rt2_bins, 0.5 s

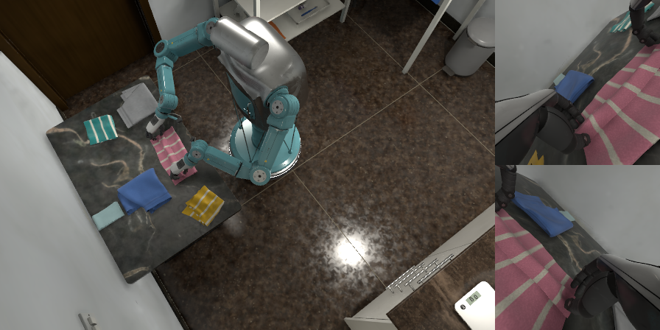R 563 -144 776, 8 0 -100, 100 -2 8, 20, tips 15 29 124, 21 65 126, 4 64 125. L 577 94 777, 8 -1 -100, -98 17 -8, 20, tips 15 -29 124, 21 -65 126, 4 -65 125. Base. Camera 637 798 2409, -19 -31 -93, -81 58 -3

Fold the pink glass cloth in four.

0 143 133 129 127 91 132 201 128 128 128 128 128 128 128 128 128 144 126 129 122 91 134 200 128 128 128 128 128 128 128 128 128 128 128 128
